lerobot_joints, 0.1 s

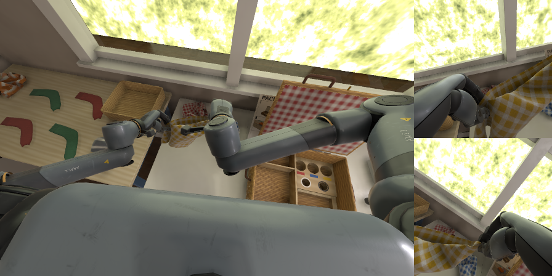R joints 63 43 -95 136 7 -98 118, 430 12 1139, 26 8 -96, 96 -10 25, 0, tips 15 46 122, 24 52 126, 6 47 123, -14 43 56. L joints -13 75 -37 130 -5 -28 98, 434 205 1043, 13 -42 -90, -99 -9 -10, 0, tips 17 -40 123, 24 -56 125, 6 -55 124, -14 -43 57. Torso joints 867. Base. Head 6 63. Camera 113 7 1601, 45 5 -89, 10 -99 0
{"right_j1.pos": 63.1, "right_j2.pos": 43.5, "right_j3.pos": -95.0, "right_j4.pos": 135.9, "right_j5.pos": 6.5, "right_j6.pos": -98.0, "right_j7.pos": 117.9, "right_grip.pos": 0, "right_thumb_x.pos": 15.5, "right_thumb_y.pos": 46.2, "right_thumb_z.pos": 122.2, "right_index_x.pos": 23.9, "right_index_y.pos": 52.5, "right_index_z.pos": 125.5, "right_middle_x.pos": 5.6, "right_middle_y.pos": 46.6, "right_middle_z.pos": 123.4, "right_ring_x.pos": -13.5, "right_ring_y.pos": 42.7, "right_ring_z.pos": 56.4, "left_j1.pos": -12.9, "left_j2.pos": 75.2, "left_j3.pos": -37.1, "left_j4.pos": 129.8, "left_j5.pos": -4.6, "left_j6.pos": -28.3, "left_j7.pos": 97.9, "left_grip.pos": 0, "left_thumb_x.pos": 16.8, "left_thumb_y.pos": -39.8, "left_thumb_z.pos": 122.6, "left_index_x.pos": 24.3, "left_index_y.pos": -56.2, "left_index_z.pos": 124.5, "left_middle_x.pos": 5.6, "left_middle_y.pos": -54.5, "left_middle_z.pos": 124.0, "left_ring_x.pos": -13.5, "left_ring_y.pos": -42.8, "left_ring_z.pos": 56.7, "t1.pos": 866.8, "forward.pos": 0.0, "left.pos": 0.0, "turn_left.pos": 0.0, "pan.pos": 5.8, "tilt.pos": 62.9}

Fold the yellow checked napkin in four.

{"right_j1.pos": 61.7, "right_j2.pos": 44.2, "right_j3.pos": -96.3, "right_j4.pos": 135.8, "right_j5.pos": 6.2, "right_j6.pos": -98.6, "right_j7.pos": 117.7, "right_grip.pos": 0, "right_thumb_x.pos": 21.9, "right_thumb_y.pos": 76.0, "right_thumb_z.pos": 105.6, "right_index_x.pos": 22.0, "right_index_y.pos": 30.6, "right_index_z.pos": 115.6, "right_middle_x.pos": 5.6, "right_middle_y.pos": 33.4, "right_middle_z.pos": 114.6, "right_ring_x.pos": -13.3, "right_ring_y.pos": 42.0, "right_ring_z.pos": 57.1, "left_j1.pos": -10.0, "left_j2.pos": 78.3, "left_j3.pos": -38.8, "left_j4.pos": 132.4, "left_j5.pos": -4.2, "left_j6.pos": -32.3, "left_j7.pos": 94.8, "left_grip.pos": 0, "left_thumb_x.pos": 19.1, "left_thumb_y.pos": -56.4, "left_thumb_z.pos": 115.7, "left_index_x.pos": 23.3, "left_index_y.pos": -47.0, "left_index_z.pos": 121.5, "left_middle_x.pos": 5.6, "left_middle_y.pos": -47.0, "left_middle_z.pos": 120.4, "left_ring_x.pos": -13.3, "left_ring_y.pos": -42.1, "left_ring_z.pos": 57.2, "t1.pos": 866.8, "forward.pos": 0.0, "left.pos": 0.0, "turn_left.pos": 0.0, "pan.pos": 5.7, "tilt.pos": 62.9}
